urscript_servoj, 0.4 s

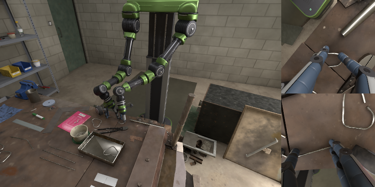R joints 7 17 77 32 -99 76, 572 -241 863, 6 -13 -99, 15 -98 14, 70, tips 0 -76 144, 12 11 156, -12 11 156. L joints -39 37 45 -32 -78 -97, 566 -120 863, -14 -7 -99, 77 62 -15, 22, tips 0 31 146, 12 -6 155, -12 -10 156. Torso joints 720. Camera 1288 271 1628, -79 -27 -55, -32 95 0
servoj([0.1239, 0.2896, 1.3383, 0.5514, -1.7316, 1.3348]) # right
rq_move(113) # right
set_thumb([0.000, -0.076, 0.144]) # right
set_index([0.012, 0.011, 0.156]) # right
set_middle([-0.012, 0.011, 0.156]) # right
servoj([-0.6794, 0.6392, 0.7827, -0.5555, -1.3558, -1.6889]) # left
rq_move(210) # left
set_thumb([0.000, 0.031, 0.146]) # left
set_index([0.012, -0.006, 0.155]) # left
set_middle([-0.012, -0.010, 0.156]) # left
set_torso([0.720])

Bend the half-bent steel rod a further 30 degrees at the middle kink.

servoj([0.1448, 0.2936, 1.3487, 0.5529, -1.7667, 1.3137]) # right
rq_move(115) # right
set_thumb([0.000, -0.075, 0.145]) # right
set_index([0.012, 0.011, 0.155]) # right
servoj([-0.6881, 0.6531, 0.7788, -0.5419, -1.5049, -1.4685]) # left
rq_move(213) # left
set_thumb([0.000, 0.029, 0.146]) # left
set_index([0.012, -0.012, 0.156]) # left
